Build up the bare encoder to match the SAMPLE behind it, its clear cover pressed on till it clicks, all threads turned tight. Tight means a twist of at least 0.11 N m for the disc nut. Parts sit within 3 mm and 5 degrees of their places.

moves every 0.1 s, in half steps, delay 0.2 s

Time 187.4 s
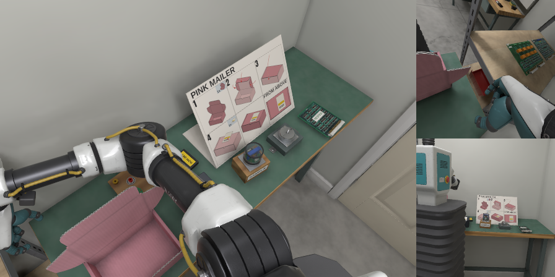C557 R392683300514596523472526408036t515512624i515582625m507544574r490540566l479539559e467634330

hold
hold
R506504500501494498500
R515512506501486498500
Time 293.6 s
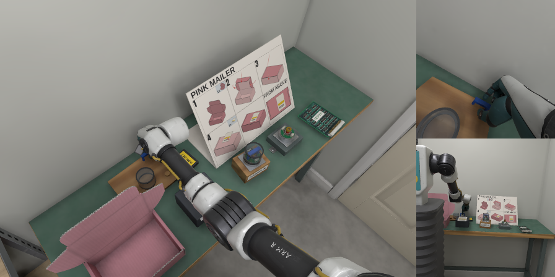C557 R448718377485598488434500575013t515527624i515566626m506544575r490540566l478539559e511654298

R501496496t500504501i500494500
hold
Rt500505500i501494500
Rt500506500i501494500
Rt500506500i501494500
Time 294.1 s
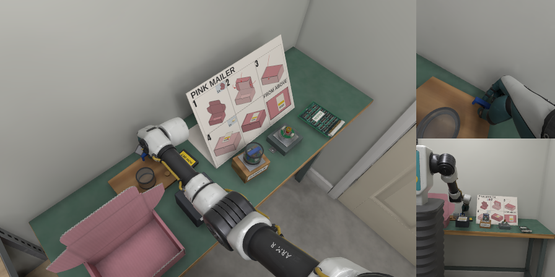C557 R448718377485598488434500575009t515529625i515562626m506544575r490540566l478539559e511654298

Rt500505500i501494500
Rt500503499i500496499
Rt500507497i501492496m500500498r500500498l501500499
Rt501512496i502488495m500500497r500500497l501500497
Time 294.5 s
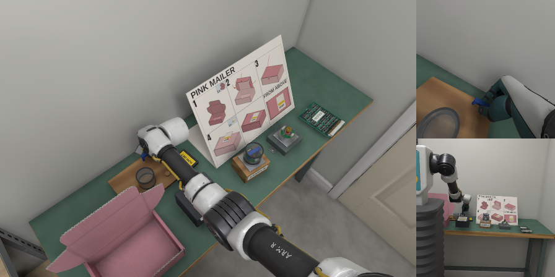C557 R448718377485598488434500575002t515534625i516558627m506544575r490540566l478539559e511654298

Rt501512496m500500497
Rt501512496m500500497r500500497l501500497
R499492497m500500497r500500497
R501486496i501488496m500500497r500500497l501500498
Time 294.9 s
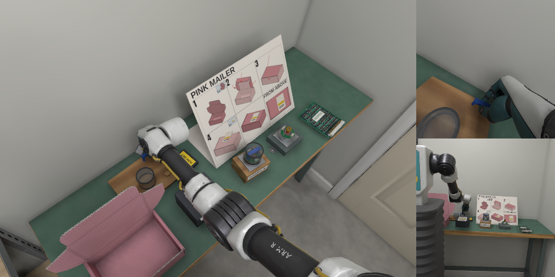C557 R448718377485598488434500575001t515535624i517557626m506544572r490540563l479539557e511654298

R507474492m500500497r500500497l500500498
R518466487500498500500
R532456482500494500500t502511497m500500497r500501497l500500498
R548450475500490500500
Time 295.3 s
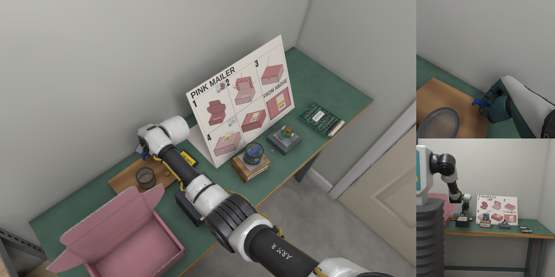C557 R449715376485598488434499575000t515535624i516557626m507544568r491540560l479539554e513656297

R566448465500488500500m500500497l500501498
R580448457501486498500m500500497r499501498
R590450454500484494500
R593454456501484492500
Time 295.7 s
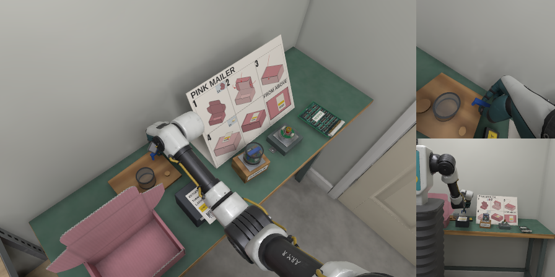C557 R460705371486598487429499570001t515535624i516557626m507544565r491541557l479540552e523664293

R599458464502484490500m500501499r500502499l500501500
R599462475502486488500
R602464491501488485500
R603470504499492485500
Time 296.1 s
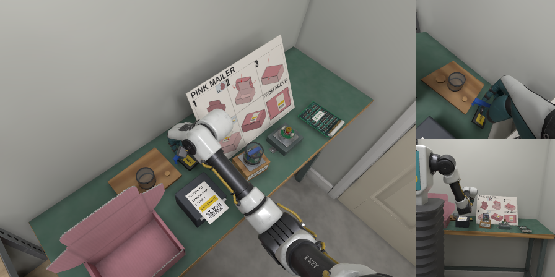C557 R480697364494599489422502562001t515535624i516557626m507545563r490543556l478541551e543670291

R602474525499496485500
R599480539500498489500
R594484552498500493500
R593486560498502495500
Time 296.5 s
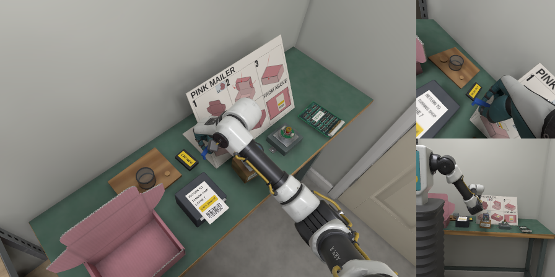C557 R501691367504599489419510558001t515535624i516557626m507545562r490543556l478541551e564665297

R593488567498506499500
R591492566499508502500
R594496563498508506500
R598498558498510510500
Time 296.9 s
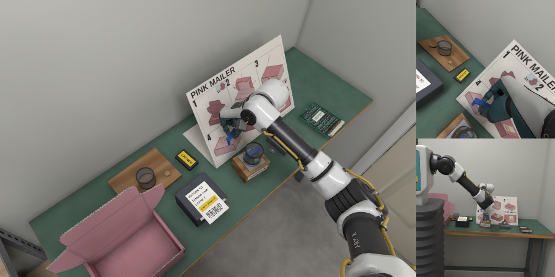C557 R520690379506599488421512560001t515535624i516557626m507545562r490543556l478541551e578652304

R601502550500512513500
R605508544500512513500
R606514531500512513500
R607520523501514513500
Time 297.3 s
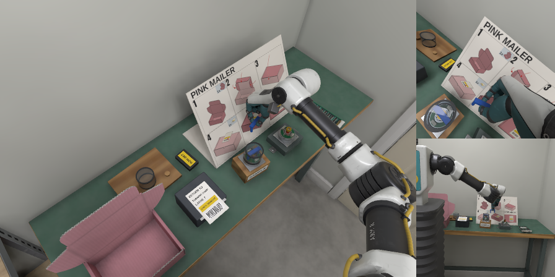C557 R540690391498599486425508565001t515535624i516557626m507545562r490543556l478541551e588640308

R598524511502514511500
R590526504501512509500
R572528497500510504500
R553528494501508503500
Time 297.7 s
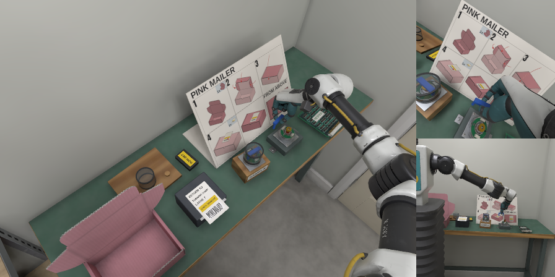C557 R561695396488598487431501572001t515535624i516557626m507545562r490543556l478541551e595632309

R530522494
R513516494500502500500
R500510496
R498504495
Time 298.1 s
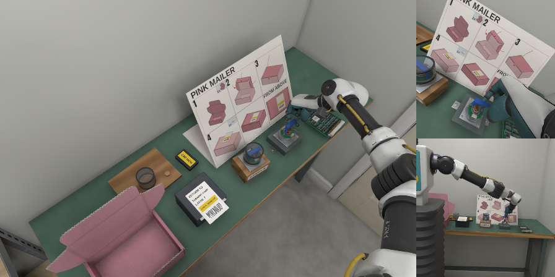C557 R571701397485598488434499575001t515535624i516557626m507545562r490543556l478541551e596631308

hold
R500496496
hold
hold
hold
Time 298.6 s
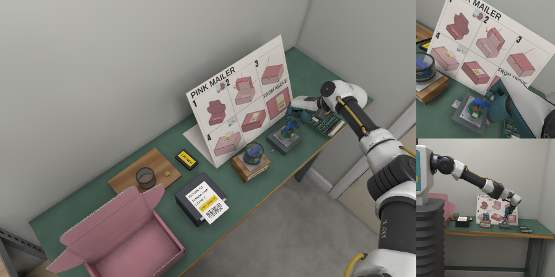C557 R572703397485598488434500575001t515535624i516557626m507545562r490543556l478541551e594633308

hold
hold
R496494494
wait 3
R498498495502506501500
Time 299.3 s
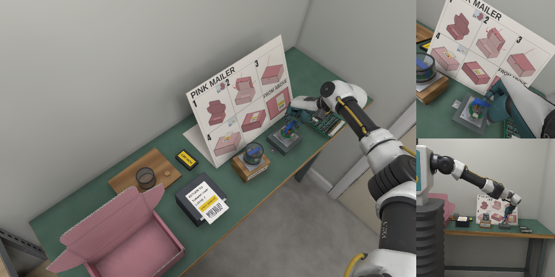C557 R571703396485598488434500575001t515535624i516557626m507545562r490543556l478541551e595633308

R496500494502510501500
R496500494
R497502497
R497508497
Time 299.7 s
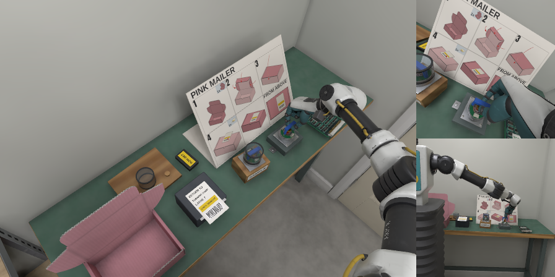C557 R571703396485598489437499578001t515535624i516557626m507545562r490543556l478541551e597632307

R498510495
R498508495
R498504495
R497500497
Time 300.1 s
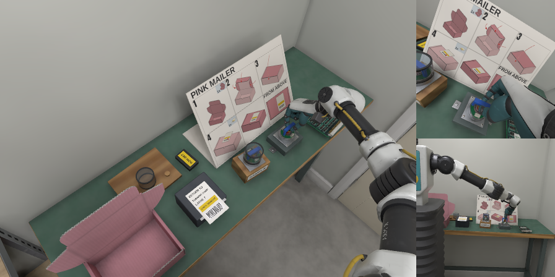C557 R571705396484598489438499578001t515535624i516557626m507545562r490543556l478541551e596634307

hold
R500496496
hold
hold
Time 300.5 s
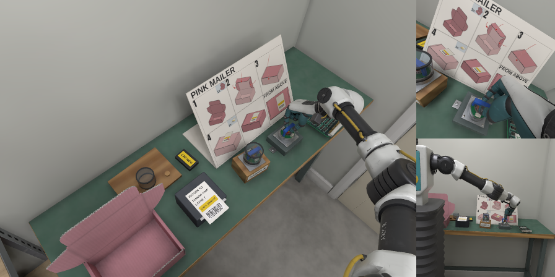C557 R571706396484598489438499578001t515535624i516557626m507545562r490543556l478541551e595635307

Rt501508498i501492498
Rt500502500i500498500
Rt500498500i500501500
Rt500496500i500503500
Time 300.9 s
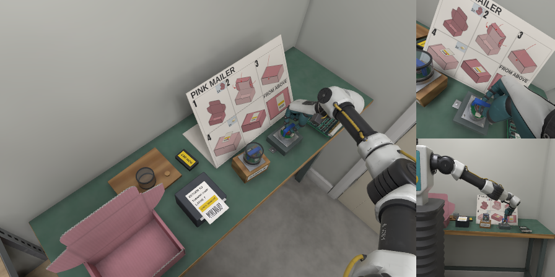C557 R571706396484598489437499578001t515535624i516557626m507545562r490543556l478541551e595634307

Rt500496499i499505499
Rt500497500
R497496497t500499500i499504500m500500502r500499502l500500502
Ri500502500m500499505r500497503l500499503
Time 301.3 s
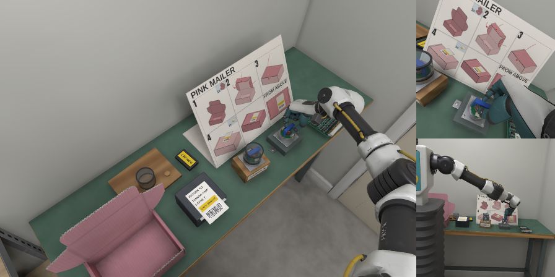C557 R571706396484598489437499578008t515530624i515561626m507545562r490543556l478541551e595634307

R497494497t500501500m500497506r500496504
R498490495m500500505r500499506l501499505
R496482494m500500503r500500505l501499504
R489474494501496498500i500499500m500500502r500500503l501499504
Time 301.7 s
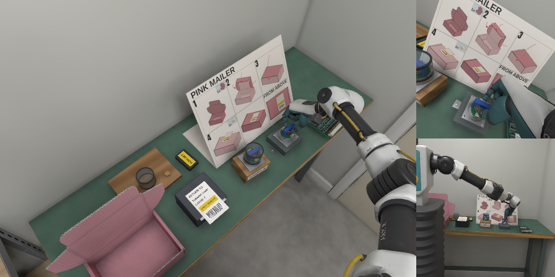C557 R571706396484598489438499578008t515530624i515564626m507543568r490540560l478540554e595635307

R478466492499492497500t500492500i499508500m499500502r500500502l500500502
R459458489498484495500t500480500i499520500m499500502r500500502
R439454481498478495500t500474500i500526500m500500502l500500501
R417452476498470495500m500500502
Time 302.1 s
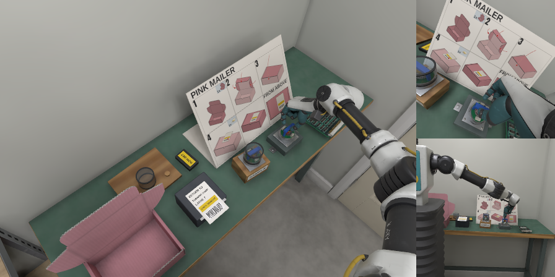C557 R569702396485598488435500576010t515529625i515565626m507543570r490540564l479539559e597632307

R407456470498464495500m500500503
R397458466498462493500
R396464459500462494500
R395466455501462496500
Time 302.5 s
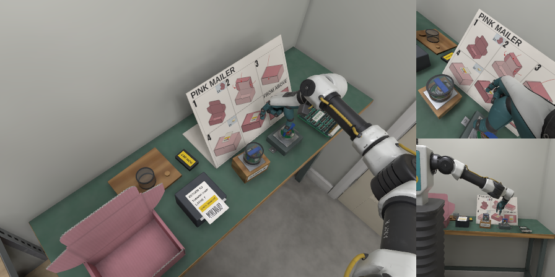C557 R554694391492598485422504562048t515504625i515590626m506543573r490540566l478539560e596632308

R397472451503462497500
R397478449503464499500
R397486445504464500500
R399494445506464502500
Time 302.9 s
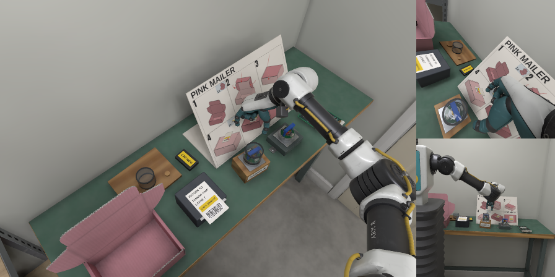C557 R533688383500599485408506539049t515503624i515591626m506543574r490540566l479539560e588639309

R399500445506464502500
R399508450505466504500
R398514453507468505500
R396520457506470507500
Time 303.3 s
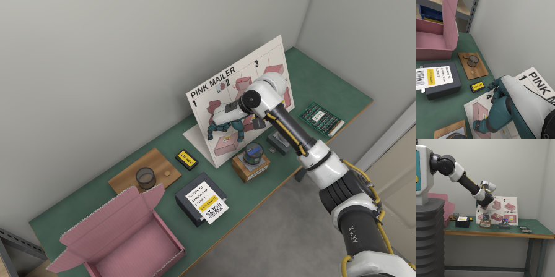C557 R510687371503599489401505511049t515503624i515591626m506543574r490540566l479539560e575649308

R398524460506474507500
R396530463506474507500
R397532468504476506500
R396534470504476506500
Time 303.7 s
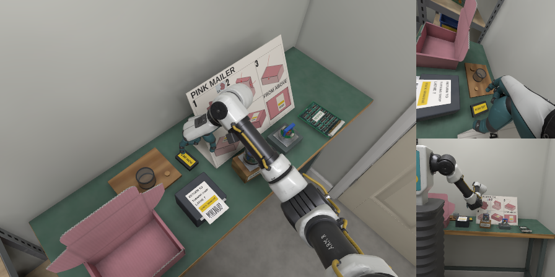C557 R489692362501600494400500491049t515503624i515591626m506543574r490540566l479539560e555659305

R397534472505478504500
R396534474506478502500
R402530476504478500500
R416524479504480500500
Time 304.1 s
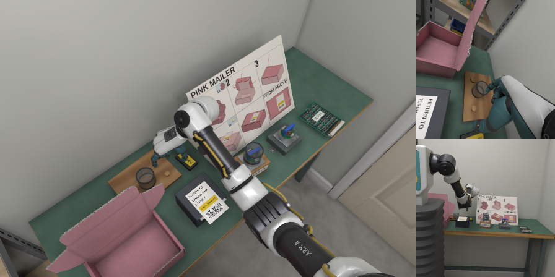C557 R468700357498600497403498474049t515503624i515591626m506543574r490540566l479539560e533662300

R433518484504486500500
R453512489504490500500
R469506493503494499500
hold
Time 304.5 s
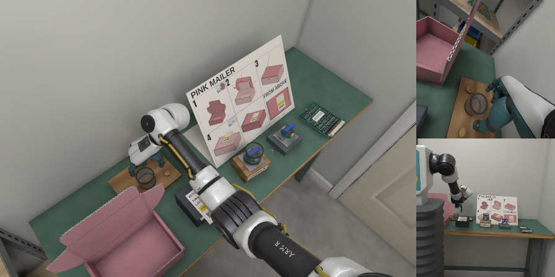C557 R451705353499600499407499462049t515503624i515591626m506543574r490540566l479539560e516656299

R497498497
hold
hold
hold
hold
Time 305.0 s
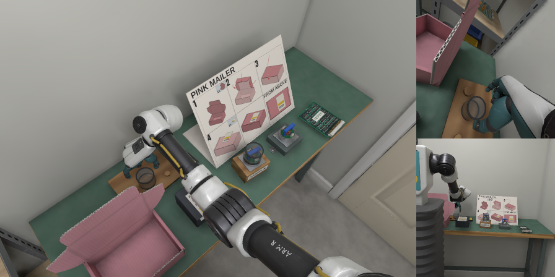C557 R449706353500600500408499460049t515503624i515591626m506543574r490540566l479539560e512653299

hold
R503498499
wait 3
R501504496
R501512496502498501500
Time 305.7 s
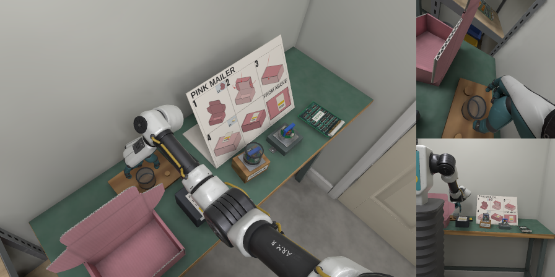C557 R449706353500600499408499461049t515503624i515591626m506543574r490540566l479539560e512653299

R503524497
R503530499
R503530499501500498500
R501524498
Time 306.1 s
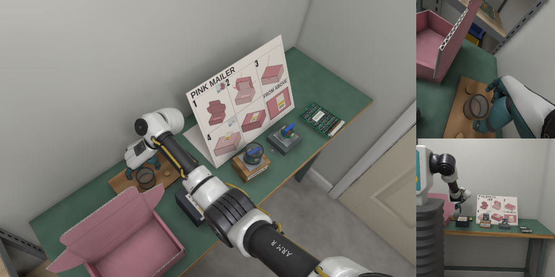C557 R449709353499600500408499460049t515503624i515591626m506543574r490540566l479539560e512653299

R499516497
R500510496
hold
hold
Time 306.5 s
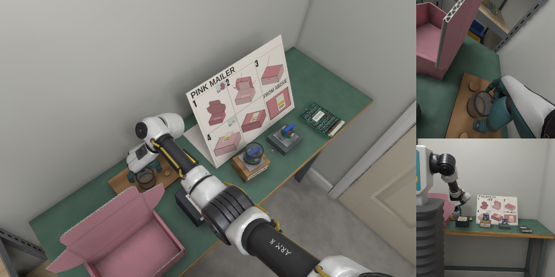C557 R450716354500600500409500460049t515503624i515591626m506543574r490540566l479539560e511652300

hold
Rt500504500i500496500
hold
Rt500504500i500496500
Rt501504500i500496500
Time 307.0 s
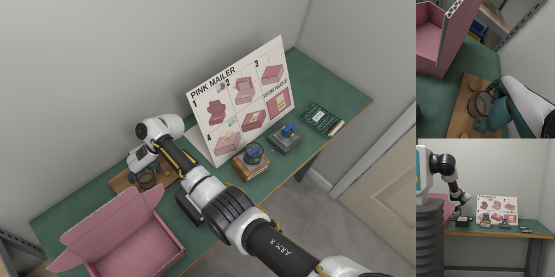C557 R449716354500600500408500460047t515505624i515589626m506543574r490540566l479539560e510652300

Rt501504500i500496500
Rt500504500i500496500
Rt500504500i500496500
Rt500504500i500495500
Ri500499500
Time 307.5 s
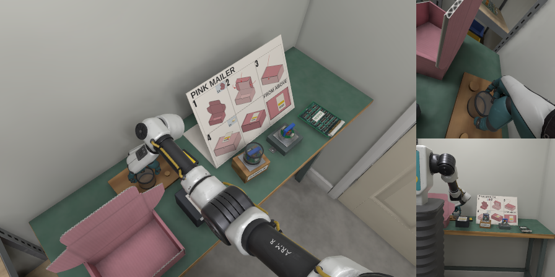C557 R449716353500600500408500460039t516509624i515584626m506543574r490540566l479539560e510652300

Rt500503500i500496500m500500499
Rt500509499i500490499m500500497r500501498l500500498
Rt500514498i501485498r500500497l501500497
Rm500500497r500500497
R501492498t501516498i502484498m500500497r500500497l501501497
R501486498m500500497r500500497
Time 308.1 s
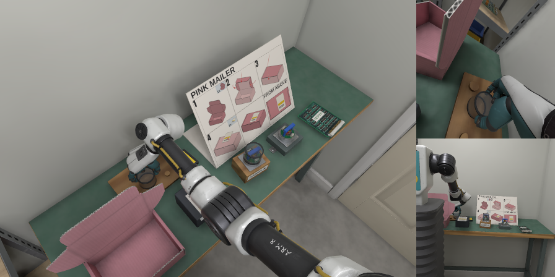C557 R449716353500600500408500460035t515512624i515580625m506543572r490541564l479539558e510652300

R507474498500504500500i501485498m500500497r500500497l500500498
R516464502498510499500m500500497r500500497l500500498
R531452507498518499500
R547444511496528499500m500500497r500501498l500501498
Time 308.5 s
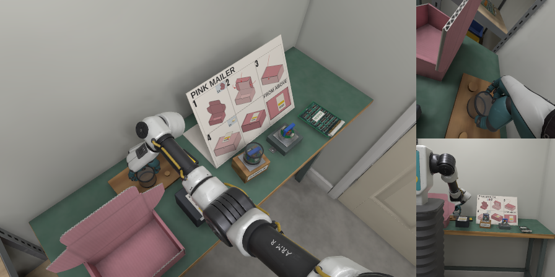C557 R450713354500600500408500461034t515512624i515580625m506543568r490540560l479540554e511653299

R567440514497538497500
R581440517496546494500
R590442516496550492500m500501498r499501498l500501499
R594444516496554492500
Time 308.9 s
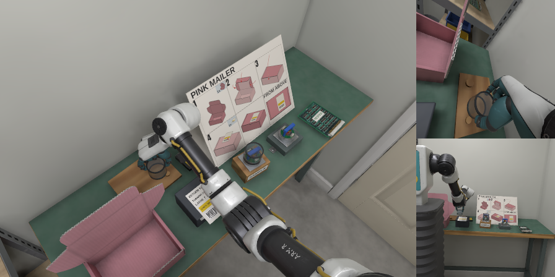C557 R461702357502600498402501483034t515512624i515580625m506544565r490541558l479541552e522660298

R598448517499556491500
R600450518499556491500
R599454520499556491500r500501499
R600458524502558490500
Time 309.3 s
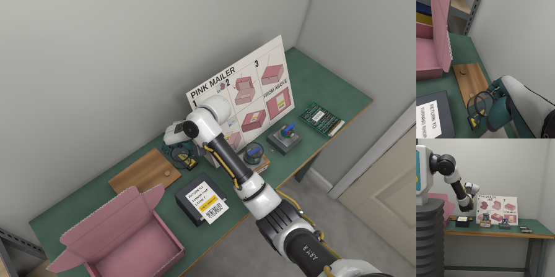C557 R479693361505600496401506516035t515512624i515580625m506545563r490542556l478541551e541665297

R598462530502560490500
R598464534503560493500
R600468541505560493500
R598474545504560495500
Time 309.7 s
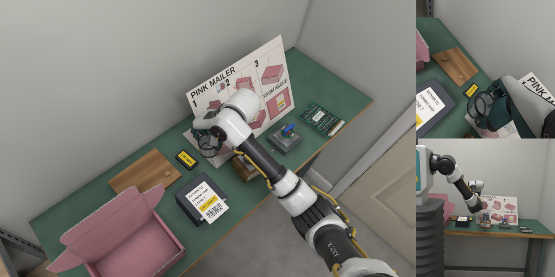C557 R502684367509599493420512558035t515512624i515580625m506545563r490543556l478541551e561663299

R598480547504558495500
R599486550506558496500
R599494550507558498500
R598502547506556500500
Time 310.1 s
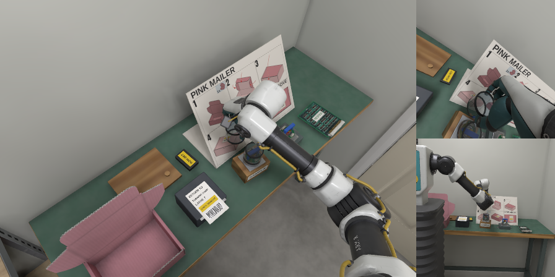C557 R523680377510599492451512586035t515512624i515580625m506545563r490543556l478541551e580653302

R598510545506554500500
R600518541508552501500
R600526535509550503500
R598532530507548503500
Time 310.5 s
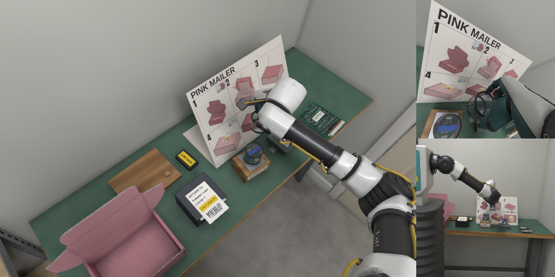C557 R543681387506600493488508599035t515512624i515580625m506545563r490543556l478541551e593642303

R593536524507542503500
R582536516507536503500
R565532509506528502500
R547526505504520501500
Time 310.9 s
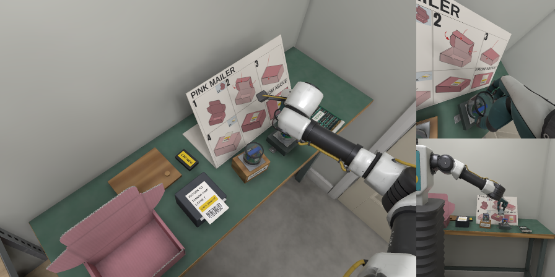C557 R560687393503600496516503599035t515512624i515580625m506545563r490543556l478541551e600634302

R527520502504512501500
R511512498502506501500
hold
R499500497
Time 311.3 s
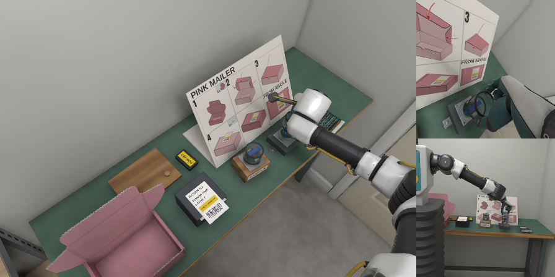C557 R571694395500600500532500595035t515512624i515580625m506545563r490543556l478541551e603633301

hold
hold
hold
hold
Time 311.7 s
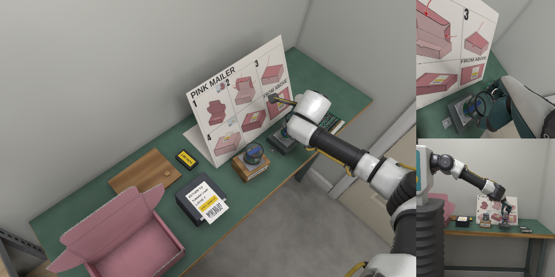C557 R572695395500600499532500595035t515512624i515580625m506545563r490543556l478541551e602635300

hold
R496496499t500516498r500501500
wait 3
R498498499502500501500
R495500502
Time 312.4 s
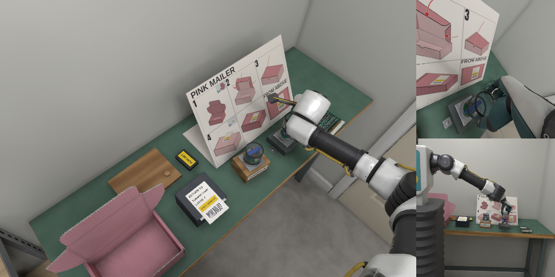C557 R571695395500600499532500595035t514513624i515580625m506545563r490543556l478541551e602635300

R496506500
R498508499
R499514497
R498518499
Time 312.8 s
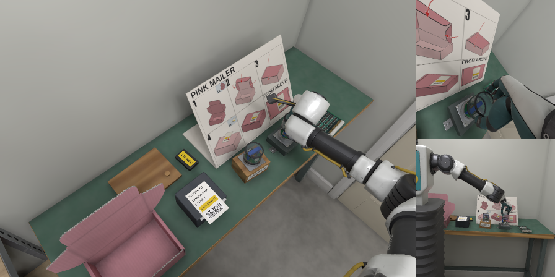C557 R571696396500600500532500595035t514513624i515580625m506545563r490543556l478541551e601637300

R499524497
R499524497
R499524497
R499522497
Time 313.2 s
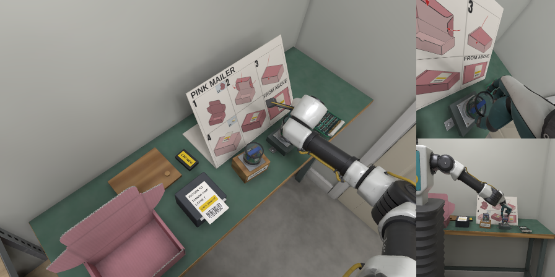C557 R571700396500600500532500595035t514513624i515580625m506545563r490543556l478541551e598642299

R499518497
R498512499
hold
hold
